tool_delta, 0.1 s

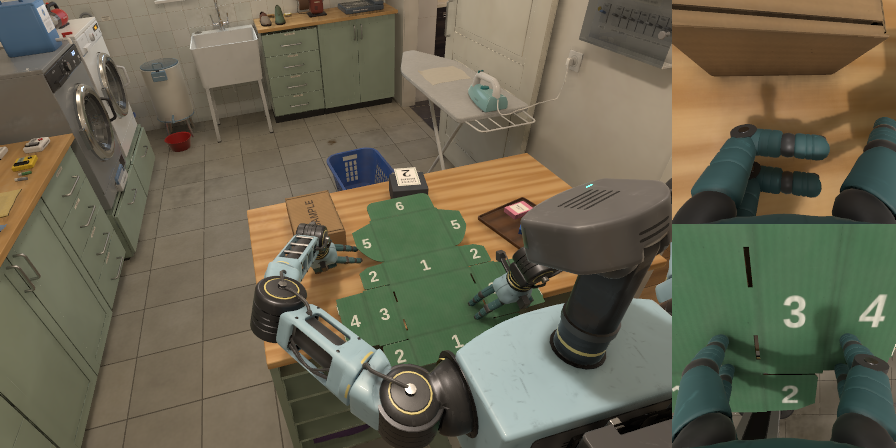R 350 853 718, -8 94 33, 97 1 23, 112, tips 19 -66 131, 19 66 131, -19 67 131, -19 -66 131. L -94 846 889, 8 88 47, 98 -17 14, 54, tips 19 92 115, 19 21 85, -19 21 85, -19 93 115. Base. Camera 1756, -5 62 79, 100 8 0

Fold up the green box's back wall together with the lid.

R499501504500500500500t500500500i500498501m500497502r500502501 L498556514491498500499t500499499i500500500m500500500r500500500
